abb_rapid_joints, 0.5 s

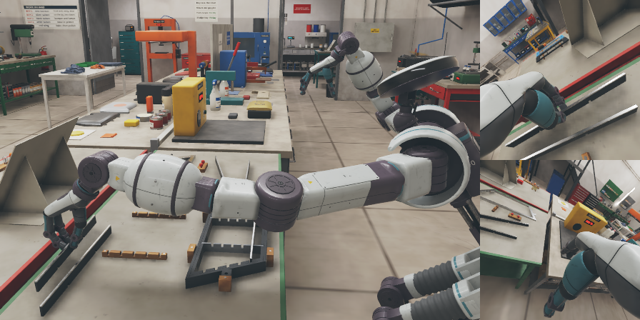R joints 106 71 -18 116 -98 111 -147, 582 -444 1196, 0 0 -100, 100 0 0, 119, tips 21 -14 152, 30 130 154, 6 130 155. L joints 120 53 -66 40 69 -63 7, 945 735 928, 0 0 -100, -93 -36 0, 0, tips 21 -48 153, 34 -69 154, 8 -68 154. Torso joints 291. Base. Camera 109 1454 1489, 40 -86 -31, -91 -42 0
T_ROB_R: MoveAbsJ [105.6,70.5,-18.1,115.8,-98.3,111.5,-147.3], vmax, fine, tool0;
T_ROB_R: g_MoveTo 119.0;
T_ROB_R: Set_thumb [21.3,-13.6,151.9];
T_ROB_R: Set_index [29.9,129.6,153.6];
T_ROB_R: Set_middle [5.7,130.3,154.5];
T_ROB_L: MoveAbsJ [120.4,52.5,-66.2,40.3,68.5,-63.1,7.2], vmax, fine, tool0;
T_ROB_L: g_MoveTo 0.0;
T_ROB_L: Set_thumb [21.5,-48.1,152.8];
T_ROB_L: Set_index [34.1,-68.7,154.2];
T_ROB_L: Set_middle [8.5,-68.3,154.1];
Set_torso [291.4];
Set_base [0.0,0.0,0.0];

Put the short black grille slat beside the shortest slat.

T_ROB_R: MoveAbsJ [105.5,70.5,-18.1,115.8,-98.3,111.4,-147.3], vmax, fine, tool0;
T_ROB_R: Set_thumb [21.2,-13.5,151.9];
T_ROB_R: Set_index [30.0,129.5,153.6];
T_ROB_L: MoveAbsJ [122.0,62.3,-67.3,62.3,67.4,-71.2,18.7], vmax, fine, tool0;
T_ROB_L: Set_thumb [23.3,-61.7,148.0];
T_ROB_L: Set_index [32.7,-62.0,151.7];
T_ROB_L: Set_middle [8.0,-62.1,151.0];
Set_base [0.0,-0.2,0.0];
